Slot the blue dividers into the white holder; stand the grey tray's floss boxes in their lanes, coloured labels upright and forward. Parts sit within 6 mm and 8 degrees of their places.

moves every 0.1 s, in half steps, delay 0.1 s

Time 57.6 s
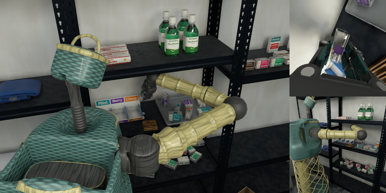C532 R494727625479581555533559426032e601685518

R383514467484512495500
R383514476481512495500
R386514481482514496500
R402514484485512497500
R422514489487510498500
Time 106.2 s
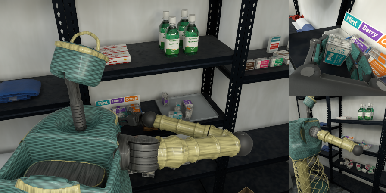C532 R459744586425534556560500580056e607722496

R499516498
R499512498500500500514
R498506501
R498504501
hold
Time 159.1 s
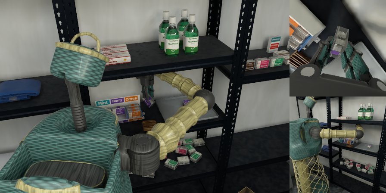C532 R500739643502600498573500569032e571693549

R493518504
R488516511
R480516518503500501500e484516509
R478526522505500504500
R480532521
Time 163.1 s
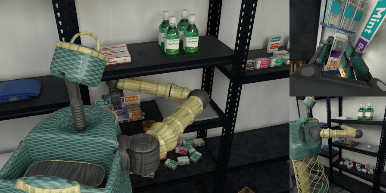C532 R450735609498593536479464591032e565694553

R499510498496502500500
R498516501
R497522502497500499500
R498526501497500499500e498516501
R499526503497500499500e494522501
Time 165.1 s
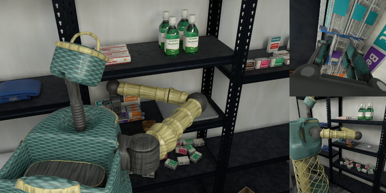C532 R450748610499595531479469593038e564700554

R498482508e493500504
R495478516
R496472518
R500468509503502498500
R516466507509504492500
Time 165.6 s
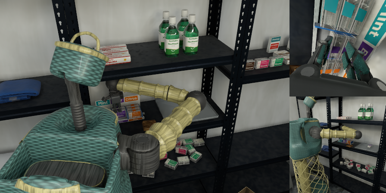C532 R449742613499595532480469593038e562698555

R535468513519508485500e508470498
R555476520529510479500e516472491
R575482527536510475500e529476482
R587484529535506473504
R594492525533500472500
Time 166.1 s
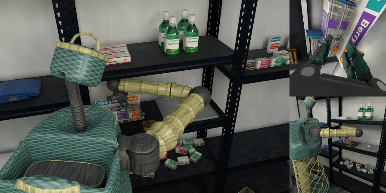C532 R464735619518583553479451584038e567690553

R601496524527498471519e554486461
R604498522518496471500
R606504521510496474522e551492455
R602506518505496476500e551494453
R601512517501496481521e550494451
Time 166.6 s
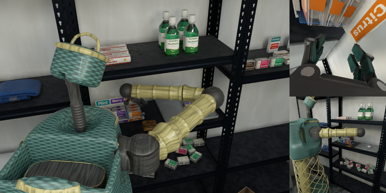C532 R492735625535565568463443573076e581685541

R602514518494496485500
R602516518488496491516e547494446
R600518519484498495500e546502447
R601512521479502500500e536496454
R600512522473506501500e525486467
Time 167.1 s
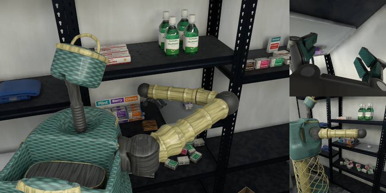C532 R521739630540567563455455577102e594683527

R596516519469510502500e516494480
R597510521467516503500e503492496
R593514519465522503500e493492508
R589510519465528499500e480490525
R577508519468528495500e473494534
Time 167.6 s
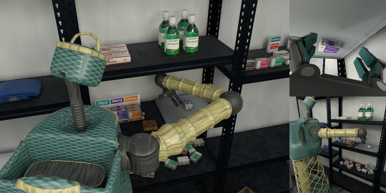C532 R549743636544583533469480593102e597681523

R562504516475524493500e473496534
R544502509483520494500e478496526
R528500505490514494500e485502518
R514500504495506496500e492500509
hold
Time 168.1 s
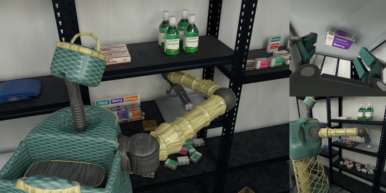C532 R562744639551585508486499599102e591680530

hold
hold
hold
hold
R500506500
R503512501
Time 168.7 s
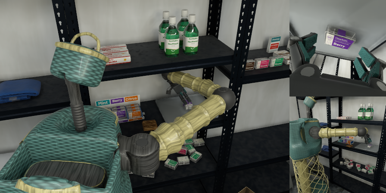C532 R563744639552585508486500599102e591680531

R503522501499500498500
R504532503
R504536503e497516504
R507532501e502520499
R506524499
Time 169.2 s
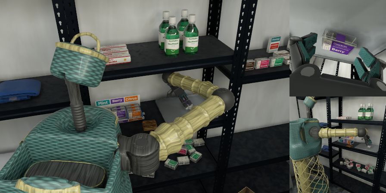C532 R564751640553585507486500599102e590682532

R504516500
R500508500500500500500
hold
hold
R500498500500500500480
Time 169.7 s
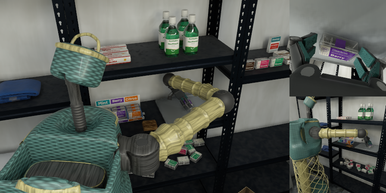C532 R565756640552585507486500599102e590684532

hold
hold
hold
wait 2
R498490501
R497480499503502501500
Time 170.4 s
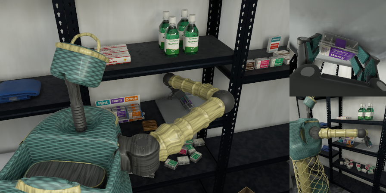C532 R565756640552585507486500599086e590684532

R493466499513508507500
R486460499525516516500e524500473
R477464497539526529500e537512456
R473472497551536538500e546518442
R470480496556542547500e550522433
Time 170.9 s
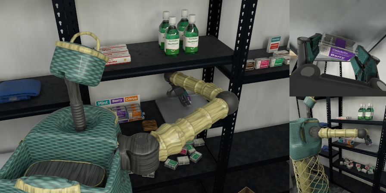C532 R562747640543588517500481598086e595684526

R467486498555542554500
R465488499553542557500
R464496497549542562500e541546426
R464502497546542566500
R466508496544540569500
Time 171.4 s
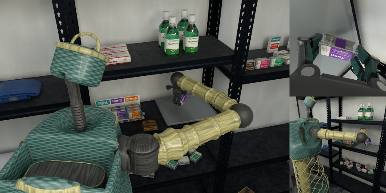C532 R553744639513585550555451568086e607692507

R466512496540536571500e528544431
R468516495535532570500e522550437
R470516496528524562500e514546451
R475514496522518552500
R482512496516512537500
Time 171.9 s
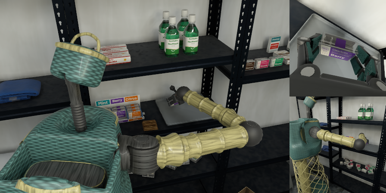C532 R545747639486563577594484530086e614704491

R489506497510506522500
R495502498503502510500
hold
hold
R500506500
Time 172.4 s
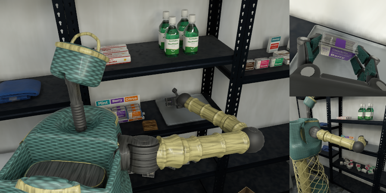C532 R543749638480553582597500523086e614708487

R500512500
R500516500
R500518500
R500516500
R499514498500502500514
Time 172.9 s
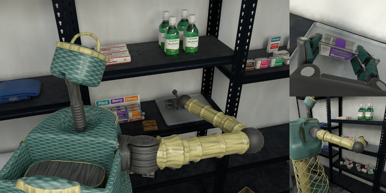C532 R543752638480553582597500523086e614709487

hold
R499508498500500500500
hold
hold
hold
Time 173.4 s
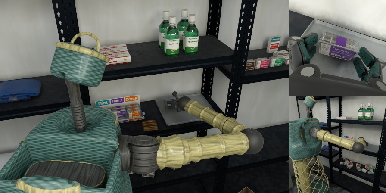C532 R543754638480553583597500523100e614710487

hold
R498498501
R498496501
hold
hold
hold
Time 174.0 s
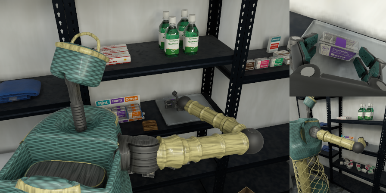C532 R543754638480553583597500523100e614710487

R500492496
R501482490
R501474486
R502470483
R502470483
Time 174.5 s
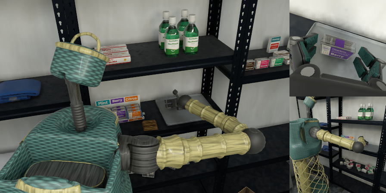C532 R544749636480553583597500523100e615708486

R502468483496498497500
R503466485486492483500e504474503
R502470487477482467489e497468523
R497478495469470458500e489462545
R497486502464460452465e481462564
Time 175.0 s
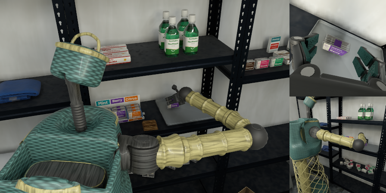C532 R545741632483565574594487533090e616702485

R498494508461450451500e473468575
R495498512461440451470
R493502516463432454500
R493502520463426459500e452476594
R494502522463422463500e446482595
